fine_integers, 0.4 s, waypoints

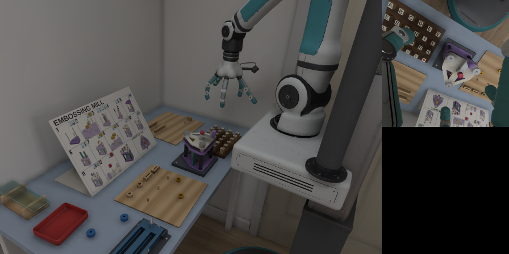R 359 -140 298, 0 -1 -100, 35 94 -1, 133, tips 0 -75 147, 113 -37 129, 44 60 147, -44 60 147, -113 -37 129. Base. Camera -65 792 686, 47 -75 -46, -83 -55 5
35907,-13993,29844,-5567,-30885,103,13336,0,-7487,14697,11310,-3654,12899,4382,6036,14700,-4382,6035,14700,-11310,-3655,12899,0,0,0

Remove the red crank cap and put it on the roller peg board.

37447,-11229,29346,-13131,-28481,22,10511,0,-6448,14702,11235,-3663,13005,3304,4571,14699,-3408,4616,14699,-11235,-3663,13005,37,31,1
